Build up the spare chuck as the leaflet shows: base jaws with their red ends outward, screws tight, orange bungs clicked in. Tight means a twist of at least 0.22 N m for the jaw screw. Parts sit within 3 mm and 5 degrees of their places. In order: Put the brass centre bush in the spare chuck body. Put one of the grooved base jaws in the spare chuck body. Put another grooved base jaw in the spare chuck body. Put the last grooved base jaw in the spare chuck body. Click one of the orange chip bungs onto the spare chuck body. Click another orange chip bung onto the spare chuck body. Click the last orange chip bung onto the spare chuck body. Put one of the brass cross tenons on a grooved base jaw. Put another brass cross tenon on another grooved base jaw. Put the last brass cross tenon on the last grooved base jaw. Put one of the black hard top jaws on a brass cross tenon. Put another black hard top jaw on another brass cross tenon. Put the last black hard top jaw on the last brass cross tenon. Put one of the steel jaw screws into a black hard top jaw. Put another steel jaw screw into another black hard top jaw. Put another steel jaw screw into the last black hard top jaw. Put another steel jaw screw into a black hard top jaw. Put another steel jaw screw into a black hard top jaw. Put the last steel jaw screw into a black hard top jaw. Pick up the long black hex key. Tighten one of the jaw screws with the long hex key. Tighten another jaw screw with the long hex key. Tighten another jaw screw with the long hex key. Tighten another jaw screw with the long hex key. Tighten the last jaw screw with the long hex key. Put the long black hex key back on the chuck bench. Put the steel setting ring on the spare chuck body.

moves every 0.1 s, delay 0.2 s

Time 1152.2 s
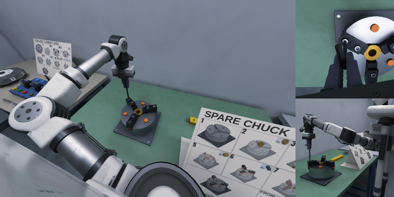C545 R469594362500600500600500492008e432557282

R498499499500440499500
R499500499500439499500
R499500498500439500500
R499500498500440500500e501493496
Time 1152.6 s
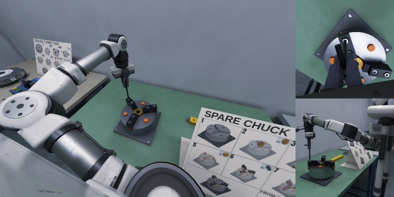C545 R469593362500600500577500564008e433551280

R499499498500440500500
R500500498500439499500e499499497
R501500498500439500500e499502499
R501500499500439500500
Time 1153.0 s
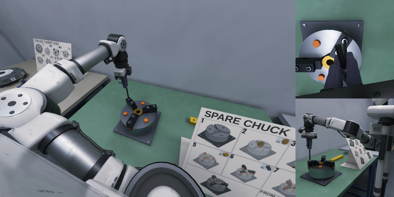C545 R468593361500600500501500600008e434547278

R501500499500439500500e499501500
R502499499500439500500
R502500499500440500500e499504501
R502500499500440500500e500501500
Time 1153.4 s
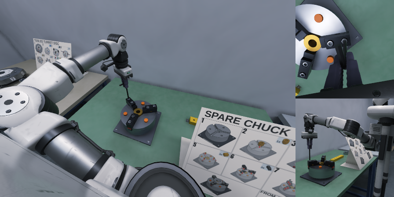C545 R469593361500600500424500565008e434546277

R502500500500439500500e499503501
R502499500500439500500e501499501
R502500501500439500500e501499501
R501500501500439500500e501501502
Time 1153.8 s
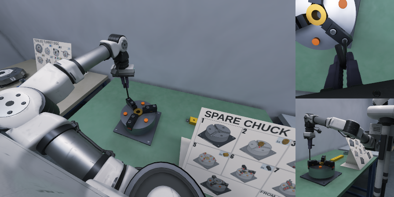C545 R469593361500600500401500485008e434547278

R501499502500439500500
R501500502500439500500e500503502
R501500501500441500500
R500501501500447500500e501498500
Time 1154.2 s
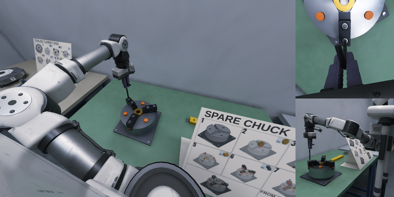C545 R470593361500600500448500415008e434546278

R500501501500456500500e499504502
R500502501500473500500
R500504501500489500500
R500504500e499505502
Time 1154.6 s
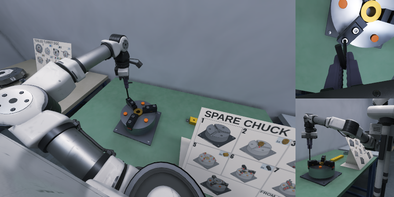C545 R470593362500600500521500402008e434547279

R500504500e498505500
Re499503500
hold
R500500500
